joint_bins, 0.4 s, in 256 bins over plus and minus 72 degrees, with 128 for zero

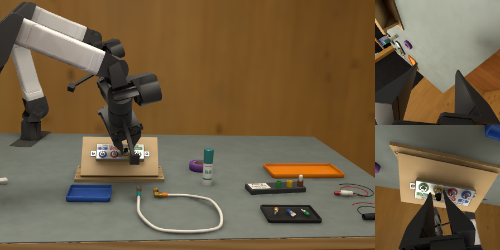R joints 24 28 83 54 47 -93, 438 -35 903, -12 70 -71, -86 -43 -28, 22. L joints -35 -14 124 49 48 -12, 318 349 944, 60 -40 -69, -7 84 -54, 75. Camera 636 -1193 1255, -4 97 -23, 100 5 5

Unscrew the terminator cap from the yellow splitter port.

127 143 105 138 128 204 76 128 128 128 128 128 128 255
